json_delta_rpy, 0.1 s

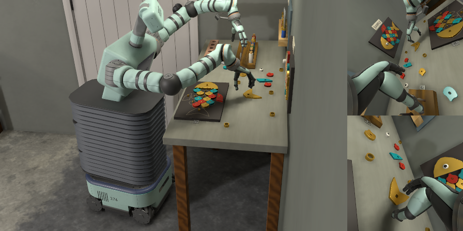R 689 -12 51, 8 -13 -99, 77 64 -2, 53, tips 12 7 104, 18 71 105, 3 72 105. L 579 300 143, 0 0 -100, -76 65 0, 81, tips 13 10 103, 18 -89 104, 3 -90 105. Base. Camera 1097 -1693 897, -36 79 -50, 92 38 -6

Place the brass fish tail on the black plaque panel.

{"right": {"position": {"x": 4.4, "y": 4.1, "z": -4.2}, "rotation": {"roll": -0.1, "pitch": 0.0, "yaw": -0.3}, "grip": 0.66}}
